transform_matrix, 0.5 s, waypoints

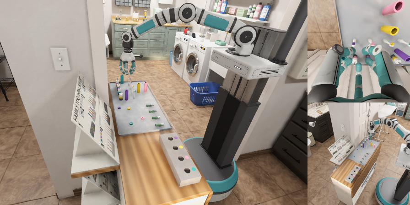R 654 -388 128, 0 0 -100, 85 52 0, 38, tips 0 -27 147, 25 -8 147, 16 21 147, -16 21 147, -25 -8 147. Base. Camera 961 793 632, -36 -77 -53, -93 37 9
matrix: -0.521 0.854 -0.002 0.654 0.854 0.521 0.001 -0.388 0.002 -0.001 -1.000 0.128; gripper: 0.038; thumb: 0.000 -0.027 0.147; index: 0.025 -0.008 0.147; middle: 0.016 0.021 0.147; ring: -0.016 0.021 0.147; little: -0.025 -0.008 0.147
base: 0.000 0.000 0.000

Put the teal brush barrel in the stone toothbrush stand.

matrix: -0.521 0.854 -0.004 0.657 0.854 0.521 0.004 -0.393 0.006 -0.001 -1.000 0.125; index: 0.026 -0.008 0.147; middle: 0.016 0.022 0.147; ring: -0.016 0.022 0.147; little: -0.026 -0.008 0.147
base: 0.029 -0.059 0.000
